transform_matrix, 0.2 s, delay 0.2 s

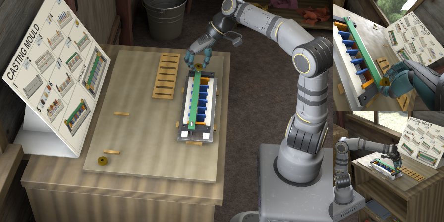R 388 -207 89, 2 -1 -100, 94 33 1, 20, tips 14 22 104, 20 54 105, 5 55 105. Base. Camera 348 1082 1112, 8 -72 -69, -99 -10 -1
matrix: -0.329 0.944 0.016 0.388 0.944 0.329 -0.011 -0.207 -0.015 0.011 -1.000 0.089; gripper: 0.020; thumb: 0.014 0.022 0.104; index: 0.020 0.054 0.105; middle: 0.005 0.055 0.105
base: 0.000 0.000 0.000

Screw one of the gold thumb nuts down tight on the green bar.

matrix: -0.220 0.976 0.000 0.389 0.976 0.220 -0.002 -0.207 -0.002 -0.001 -1.000 0.083; gripper: 0.005; thumb: 0.015 0.031 0.102; index: 0.020 0.050 0.104; middle: 0.005 0.051 0.104
